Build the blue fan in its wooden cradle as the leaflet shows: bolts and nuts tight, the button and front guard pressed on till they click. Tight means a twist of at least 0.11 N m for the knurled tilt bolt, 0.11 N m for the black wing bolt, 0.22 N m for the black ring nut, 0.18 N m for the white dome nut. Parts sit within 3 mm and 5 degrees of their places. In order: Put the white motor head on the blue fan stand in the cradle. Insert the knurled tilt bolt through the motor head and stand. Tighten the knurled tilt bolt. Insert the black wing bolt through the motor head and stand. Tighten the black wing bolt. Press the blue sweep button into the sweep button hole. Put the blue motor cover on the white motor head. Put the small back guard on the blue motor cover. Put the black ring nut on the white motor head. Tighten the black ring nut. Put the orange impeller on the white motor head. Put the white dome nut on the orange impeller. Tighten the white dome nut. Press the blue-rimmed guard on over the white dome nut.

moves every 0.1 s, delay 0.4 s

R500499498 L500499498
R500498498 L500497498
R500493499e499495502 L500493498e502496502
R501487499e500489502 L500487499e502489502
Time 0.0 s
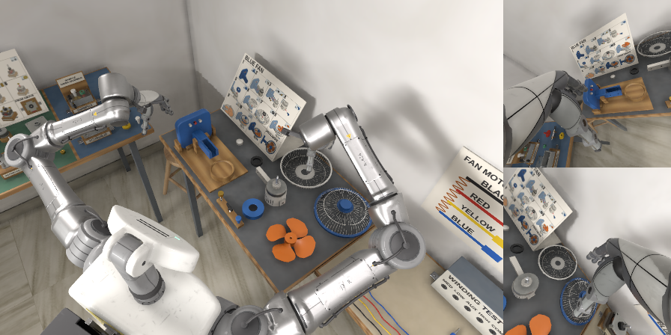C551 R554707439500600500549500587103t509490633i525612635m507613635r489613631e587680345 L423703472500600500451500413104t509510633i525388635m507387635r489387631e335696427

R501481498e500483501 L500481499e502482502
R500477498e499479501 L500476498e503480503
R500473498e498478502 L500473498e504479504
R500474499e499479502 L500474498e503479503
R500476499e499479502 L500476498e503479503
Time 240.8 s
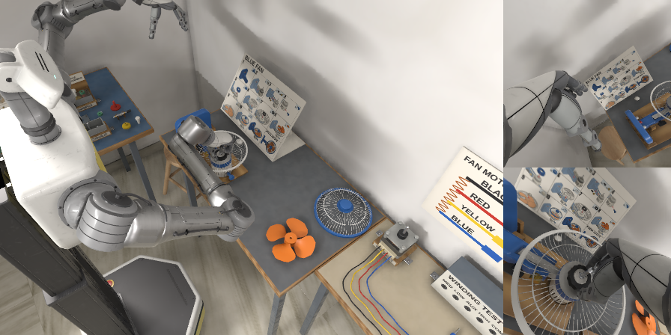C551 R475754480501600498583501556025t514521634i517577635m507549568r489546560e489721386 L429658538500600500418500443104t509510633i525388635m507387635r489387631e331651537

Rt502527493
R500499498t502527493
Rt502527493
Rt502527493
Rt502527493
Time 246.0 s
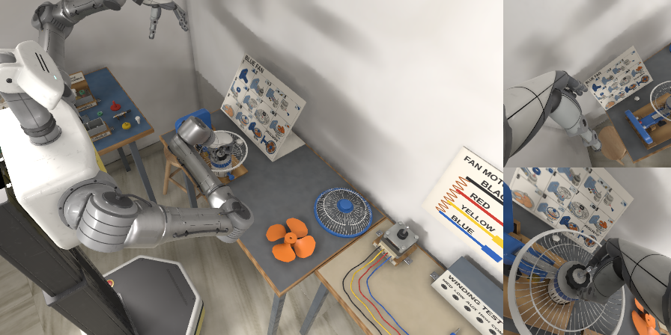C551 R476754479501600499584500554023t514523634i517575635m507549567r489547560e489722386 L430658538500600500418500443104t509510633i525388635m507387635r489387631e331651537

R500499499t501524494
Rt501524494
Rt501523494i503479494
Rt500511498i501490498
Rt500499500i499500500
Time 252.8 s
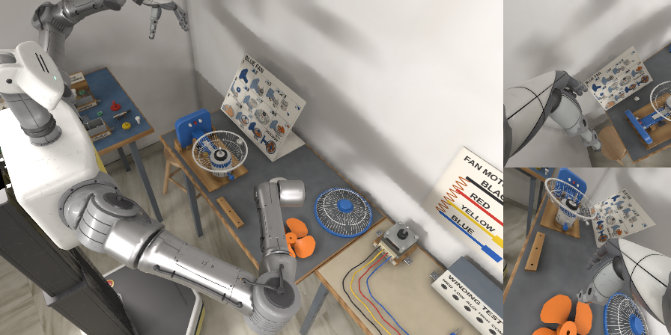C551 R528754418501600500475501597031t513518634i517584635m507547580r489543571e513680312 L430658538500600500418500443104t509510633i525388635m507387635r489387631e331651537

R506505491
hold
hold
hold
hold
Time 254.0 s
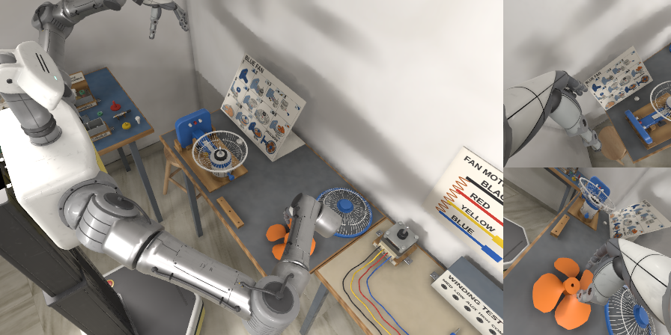C551 R540762404500600500455500590031t513518634i517584635m507547580r489543571e512682311 L430658538500600500418500443104t509510633i525388635m507387635r489387631e331651537

R499507499
R499515499
R499523500
R500525500
R499526500
R499524499e499512509
R499518500
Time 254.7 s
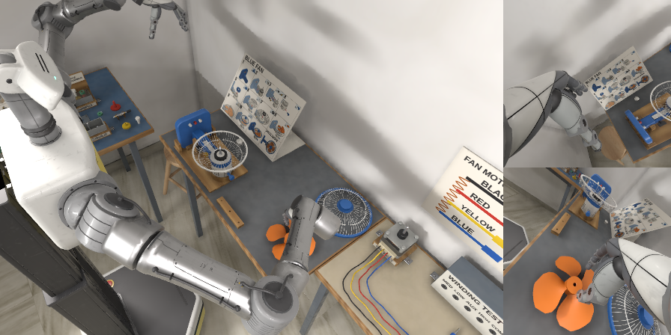C551 R540768404500600500455500590031t513518634i517584635m507547580r489543571e512686313 L430658538500600500418500443104t509510633i525388635m507387635r489387631e331651537

R500511499
R499505499
hold
hold
Rt500501500i500499500
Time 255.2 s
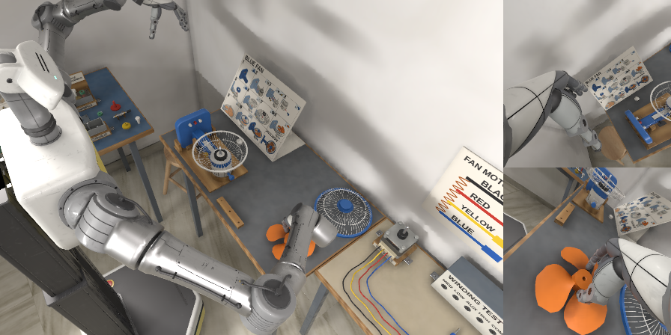C551 R540779404500600500455500589031t513518634i517584635m507547580r489543571e511692316 L430658538500600500418500443104t509510633i525388635m507387635r489387631e331651537

Rt501504500i500495500
Rt501508500i499492500
Rt502510500i500494500
Rt500505499i500495499
Rt500513497i502485496m500500497r500501498
Rt501521494i503476493r500500497
Rt501523494i503476494m500500496r500500497
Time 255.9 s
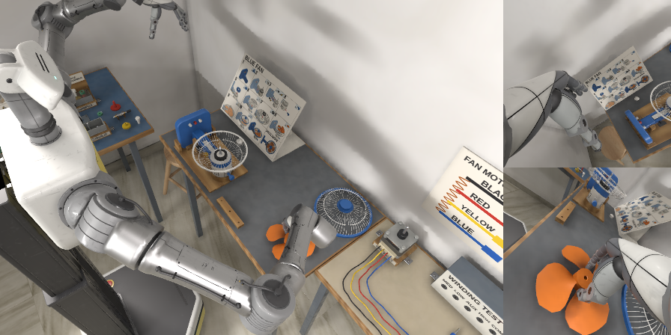C551 R540779404500600500455500590024t514522634i516579636m507547580r489543571e511692316 L430658538500600500418500443104t509510633i525388635m507387635r489387631e331651537

Rt502525493i503476493m500500497r500500497
Rt502525493m500500497r500500497
Rt501521495i503479495m500500497r500500497
Rt500513497i502486497m500500497r500501497
Rt500510498i502489498m500500497r500501497
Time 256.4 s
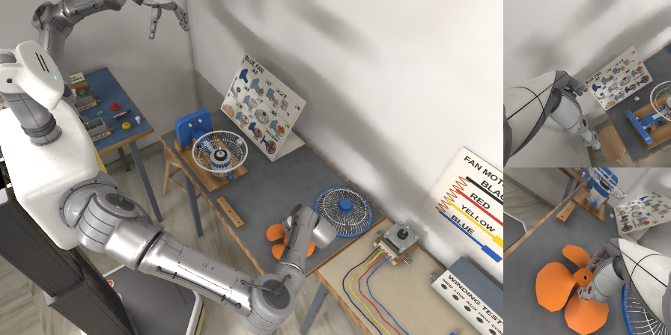C551 R540779404500600500455500590022t514524634i516577635m507547576r489543568e511692316 L430658538500600500418500443104t509510633i525388635m507387635r489387631e331651537

R499497500t500510498i501489498m500500497r500501497
R499488500t500511498m500500497
R498476501t500511498m500501497r500501498
R494462505t500511498
R488453512500501500500t500511498m500501499r499502499
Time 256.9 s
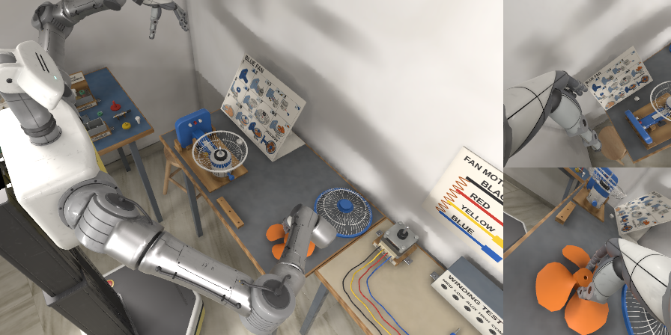C551 R540779404500600500455500590022t514523634i517577635m507547571r489544563e511692316 L430658538500600500418500443104t509510633i525388635m507387635r489387631e331651537

R479452524500502500500t500512498i501488498
R470456533500503500500t501515497i502485497e508481508
R465460538500504501500t501518496i503483496e509485514
R464462540500505501500t501521495i503480495e509489518
R463464541501505501500t501523495i502478494
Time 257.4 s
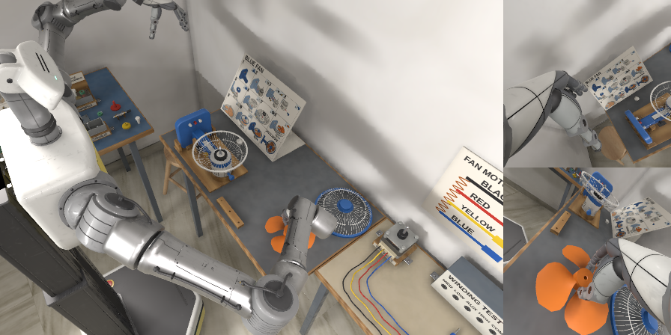C551 R537763407501600500456500590023t514523634i516577635m507548568r489546560e513683313 L430658538500600500418500443104t509510633i525388635m507387635r489387631e331651537

R463466541501505500500t502525494i503476493
R461469542501505500500t501525494
R460473544500504500500t501525493
R459478546500504500500t501525493
R458483547501504500500t502524493
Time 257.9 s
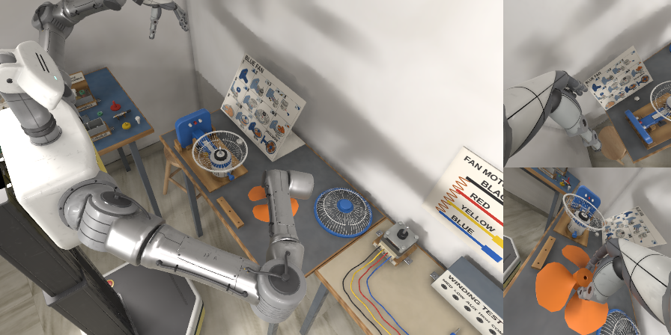C551 R519743428500600500464500593022t514524634i516577635m507548568r488547560e517677322 L430658538500600500418500443104t509510633i525388635m507387635r489387631e331651537

R457489547501505500500t502524493
R457494547501505500500t502524493i502475492
R457498547501506500500t502524493
R457500547501506500500t502524494
R461501543501505500500t502525494
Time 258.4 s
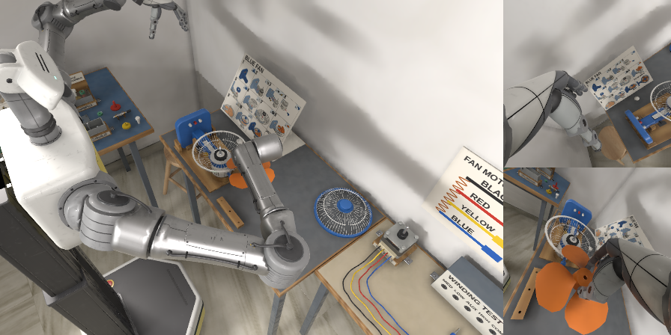C551 R498732452501600499471501596022t514524634i518577635m507548568r488547560e520682344 L430658538500600500418500443104t509510633i525388635m507387635r489387631e331651537

R467501536501503500500t502525494i502476493
R479506523501502500500t502525493
R489510510t502525493
R497508501t502525493
Rt503525493
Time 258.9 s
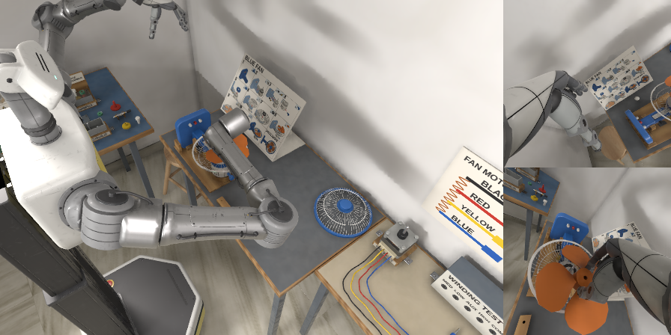C551 R477732477500600499480501598022t514524634i518576635m507548568r488547560e514690372 L430658539500600500418500443104t509510633i525388635m507387635r489387631e331651537

Rt503525493
Rt503525493
Rt503525493
Rt503525493
Rt503525493
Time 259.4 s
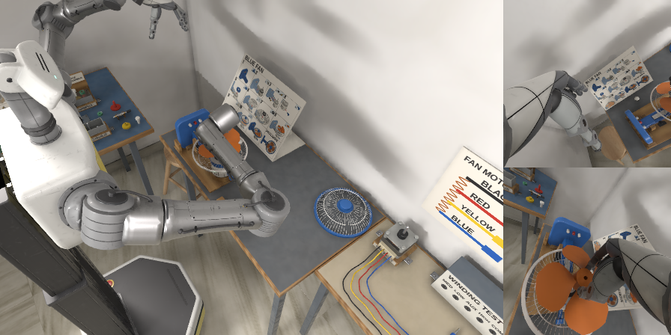C551 R473735481500600500481500598022t514524634i517577635m507548568r488547560e512693375 L430658538500600500418500443104t509510633i525388635m507387635r489387631e332651537

Rt503525493
Rt503525493
R500499497t503525493
Rt503525493
Rt503525493
Rt503525493
Rt503525493
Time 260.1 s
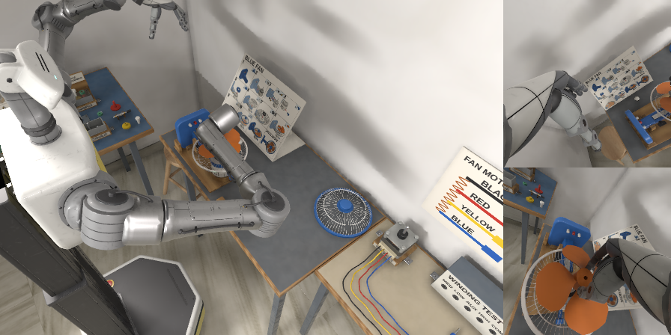C551 R473735481500600500481500598022t514524634i517577635m507548568r488547560e512693375 L430658538500600500418500443104t509510633i525388635m507387635r489387631e331651537

R499503499500499499500t503525493
R498510499500496498500t503525493e499500503
R498517499500495498500t503525493e498503501
R499521499t503525493
R500522498t503525493
R500516498t503525493
R500509498t503525493
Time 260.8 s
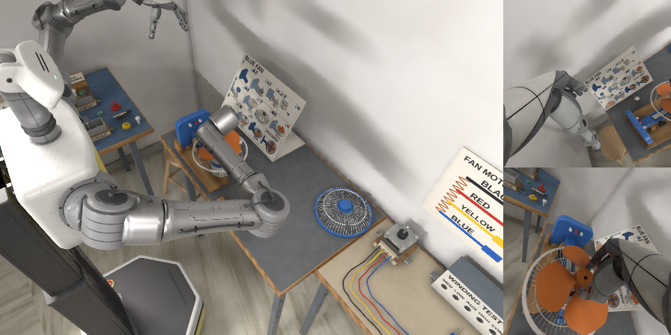C551 R473738481502600500477501597022t514524634i517577635m507548568r488547560e512693375 L430658538500600500418500443104t509510633i525388635m507387635r489387631e331650537

R499503498t503525493
Rt503525493
Rt503525493
Rt503525493
R500499499500498500500t503525493 L502504497500501500500t500497501i500503501m500503500r500504500
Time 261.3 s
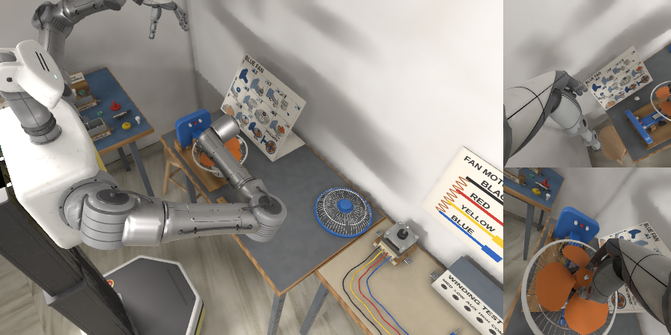C551 R473746481502600500477501597022t514524634i517577635m507548568r488547560e511697374 L430658538500600500418500443104t509510633i525388635m507387635r489387631e331650537

R500499499500496500500t503525493 L508513496500504500500t501493501i500507501m500507500r500507500
R500499499500495500500t501513497i501487497 L515525495500510500500t502490500i500510500m500510500r500510500
Rt500501500i500499500 L522538494500517500500t502490500i500510500m500511500r500510500
R500498498t500499500i500501500 L527547493500524500500t501491499i500509499m500511500r500510500
L530553492500530499500t501491500i500509500m500511500r500511500
R499492498t500499500i501500500 L531554492500534499500t502490500i500510500m500511500r500511500
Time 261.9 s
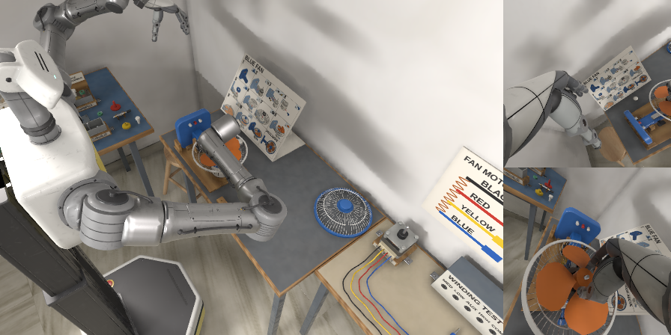C551 R473746481502600500472501596022t514524634i517577635m507548568r488547560e511696375 L433663538500600500414500449092t510503634i525395636m506394635r489394631e333654538

R499483499i500501500 L531555492500536499500t502490500i500510500m500511500r500511500
R508476495500501500500t499497500i500503500 L532556492500534499500t502489500i500511500m500510500r500510500
R524477489500503500500t499493500i500507500m500499505r500498504 L532556492500530499500t500489499i500506499m500503499r500505500
R541485483500506500500i500506500m500499506r500499505 L532555492500525499500t500501500i500501500m500501500r500501500
R553497479500510500500m500500508r500499506 L532555491501521499500t500502500i500501500m500502500r500501500
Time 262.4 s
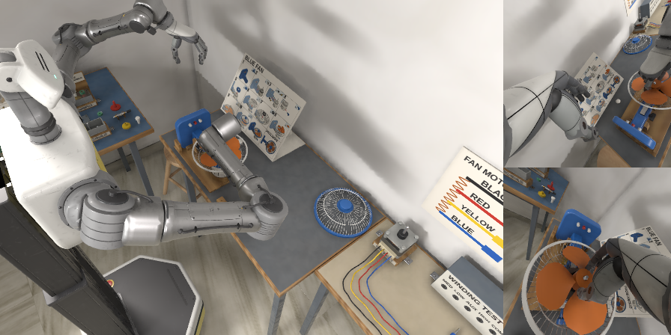C551 R473743481502600500472501596026t514522634i517579635m507548568r488547560e512694375 L448690535499600499400499500060t512488634i525411636m506412635r489411631e342674539

R559506476500513501500m500500507r501499506 L532555491501521499500t500499500m500501500
R560509475501515501500m500500506r501499505 L532555492501525499500t502479497i499512499m500505499r500502500
R559509476500515500500r500499504 L531554493500530499500t500499500i500501500m500501500
R560509476500515500500r500499502 L531555493500534500500t499503501
R560509476500514500500e503495477 L531555492501536499500
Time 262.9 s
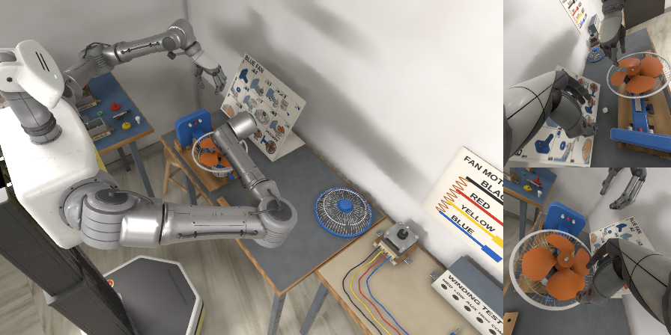C551 R494738473502600499485501599035t513515634i517586635m507547577r489545567e517689362 L465720531500600500410500544049t513482634i525417635m506417635r489417631e360691536

R560508475500512499500 L532554492501535499500
R560508475500510499500 L529549493501529499500
R560508476501509500500 L525542493501522500500
R559508476500510500500 L518532495502514500500
R558508476500512499500 L511520497502508499500
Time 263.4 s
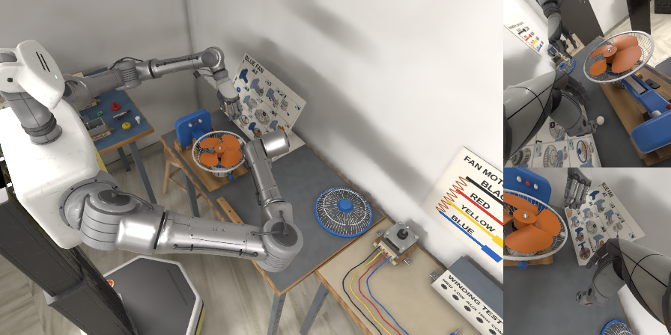C551 R526743461501600499510501600035t513515634i517586635m507547580r489543571e518688348 L481749528500600499450501587045t514480634i525418635m506419635r489418631e389699528

R558507477500514499500 L504510498
R558508477500515499500
R558508478501515499500 L499499500501500500500
R558508477501515499500e501499513
R555507478500513499500
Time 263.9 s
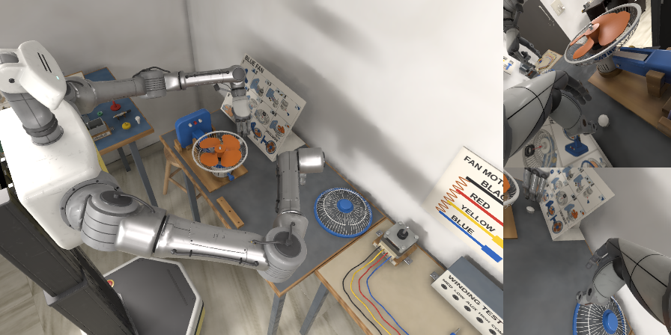C551 R557748449500600499529501596035t513515634i517586635m507547580r489543571e519686342 L491764526500600499473501596045t514480634i525418635m506419635r489418631e408700518

R548505482500510499500
R535504487500506499500
R522501492500503499500
R510500496
R503500498500501499500
